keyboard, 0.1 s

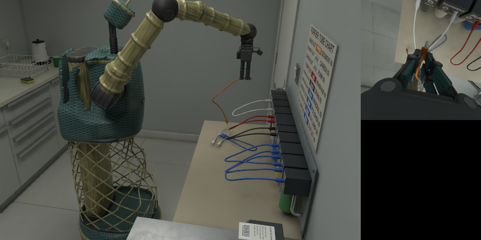R 347 503 1682, 1 100 -1, -19 -1 -98, 13. Base. Camera 1688, 0 41 91, 100 0 0

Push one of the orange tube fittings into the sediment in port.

> d3 f15 s8 x13
